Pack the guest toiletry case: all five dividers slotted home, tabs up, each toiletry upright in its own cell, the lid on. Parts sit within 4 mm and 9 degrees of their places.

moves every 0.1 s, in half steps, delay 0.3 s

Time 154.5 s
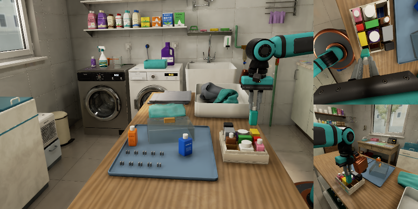C517 R600579484499600500401500517017

R502552499
R502550499
R502546499
R503542501
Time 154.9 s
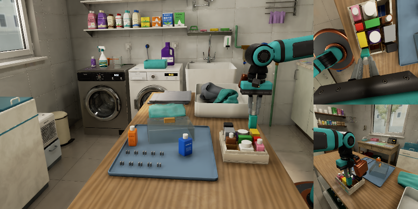C517 R600585484500600500401500517017

R503540501
R503538501
R502534499
R502528499
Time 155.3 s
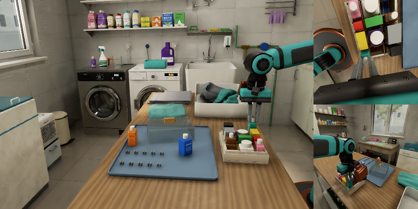C517 R600593484500600500401500516017

R502520499
R502510499
hold
hold
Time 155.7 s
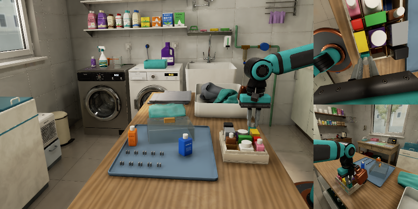C517 R600598484500600500401500516017

R502500499500500500510
hold
hold
hold
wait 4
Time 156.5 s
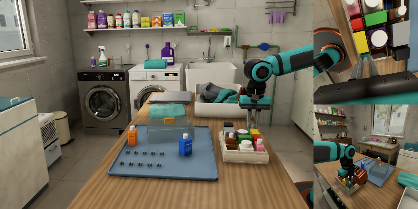C517 R600599484500600500401500516017

R502494499
R502482499
R498464501
R479442501
R452428502
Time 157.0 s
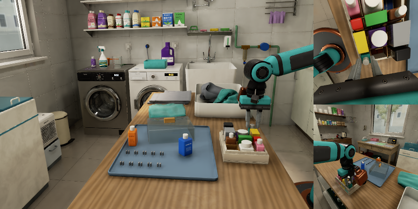C517 R600599484500600500401500516027

R406432504500498500500
R367448505500498500503
R335468505500496500500
R320482506500496500503
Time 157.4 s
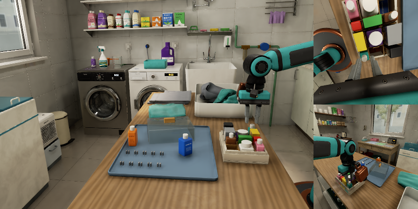C517 R598593484500600500401500516027

R316492506500496500500
R314496506500496500500
R314498506501496502500
R314500506501496502500
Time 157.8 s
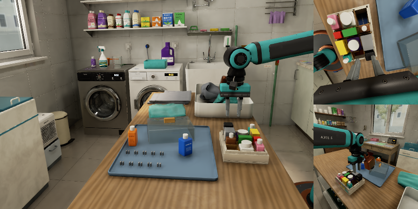C517 R576586484500600500401500515033

R315500508501496502500
R315500508501496502500
R315498508500496500500
R315498508501496502500
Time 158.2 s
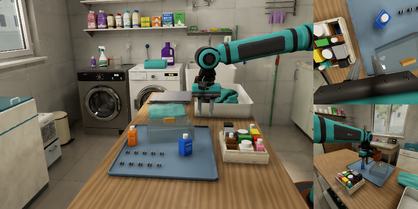C517 R548586485500600500401500512033

R315500508499496503500
R315502508499496503500
R317506507499496503500
R323512507500496500500
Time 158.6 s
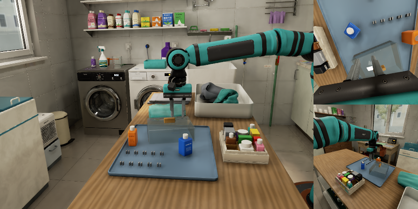C517 R520586486501600500401501510033

R350520507
R382528506
R425528504
R459524503
